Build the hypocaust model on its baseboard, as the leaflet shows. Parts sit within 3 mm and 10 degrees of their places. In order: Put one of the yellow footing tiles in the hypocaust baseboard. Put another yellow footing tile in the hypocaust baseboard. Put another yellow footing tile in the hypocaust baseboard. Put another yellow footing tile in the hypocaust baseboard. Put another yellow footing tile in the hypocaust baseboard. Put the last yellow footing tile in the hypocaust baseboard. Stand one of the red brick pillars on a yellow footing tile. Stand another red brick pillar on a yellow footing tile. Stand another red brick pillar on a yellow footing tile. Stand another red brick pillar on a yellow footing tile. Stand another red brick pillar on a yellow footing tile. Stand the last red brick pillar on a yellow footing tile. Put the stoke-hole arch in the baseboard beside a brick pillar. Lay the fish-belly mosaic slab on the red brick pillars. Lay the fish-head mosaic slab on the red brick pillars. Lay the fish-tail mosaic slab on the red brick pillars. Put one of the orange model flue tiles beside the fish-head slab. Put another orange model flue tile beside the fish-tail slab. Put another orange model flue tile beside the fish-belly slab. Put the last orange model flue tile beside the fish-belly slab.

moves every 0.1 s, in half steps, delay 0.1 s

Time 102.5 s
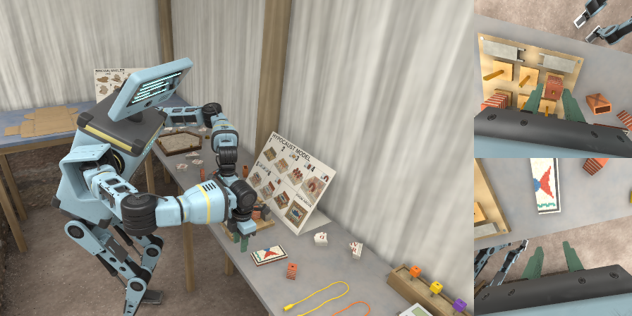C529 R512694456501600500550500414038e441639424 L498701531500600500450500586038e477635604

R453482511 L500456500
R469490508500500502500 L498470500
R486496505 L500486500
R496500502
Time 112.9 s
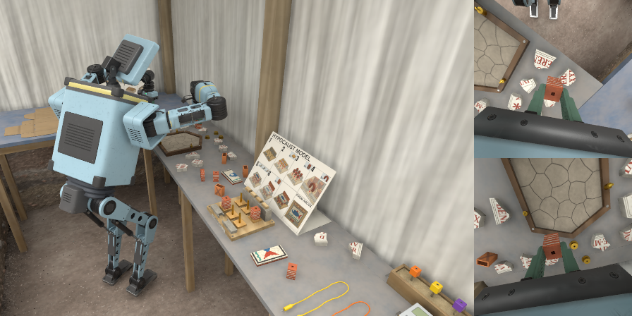C529 R449683695500600500455500589029e481634625 L368682734500600501420500560029e291627735

B494491497
R502500498 B492487496
B490483494
B488480493
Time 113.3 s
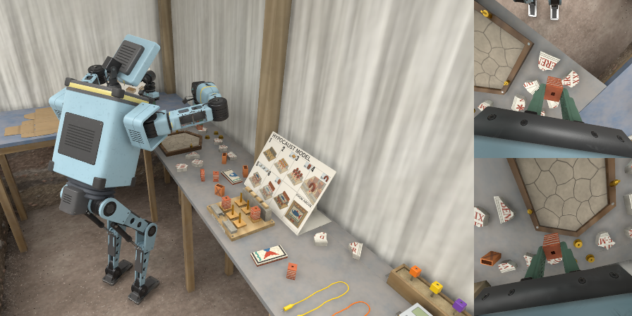C529 R452683690500600500456500590029e484634620 L371682731500600500421500561029e294627732

B485477492
B483474492
B482471491
B481469489
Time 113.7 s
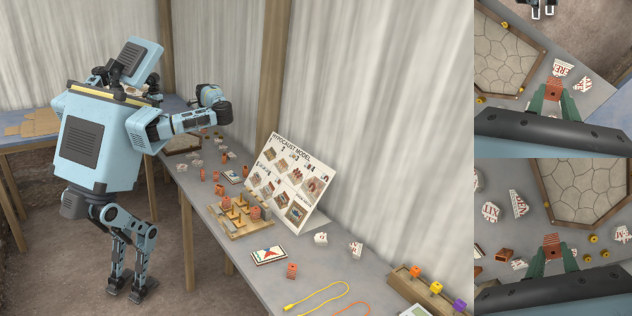C529 R460683678500600500458500591029e490634607 L380682720500600500422500563029e303627723

B480467488
B478465488
B477464488
B476463487
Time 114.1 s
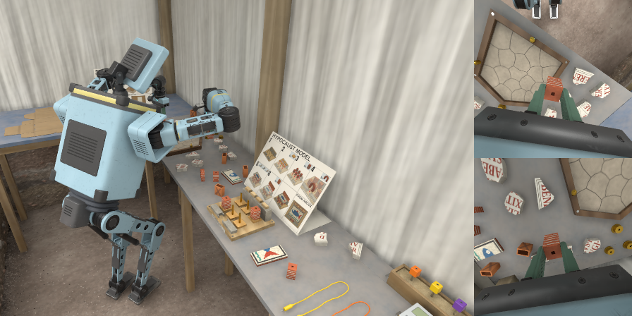C529 R471683660500600500461500592029e499634588 L393682705500600500424500565029e316627710

B476462487
B476462487
B476462487
B476462487
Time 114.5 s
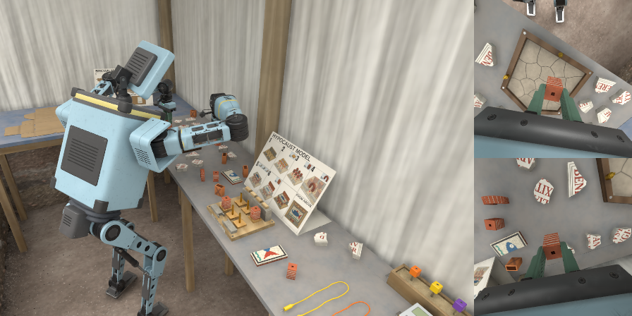C529 R483683638500600500465500594029e508634565 L407682686500600501427500568029e330627694

B476462487
B477463487
B478465488
B479467489
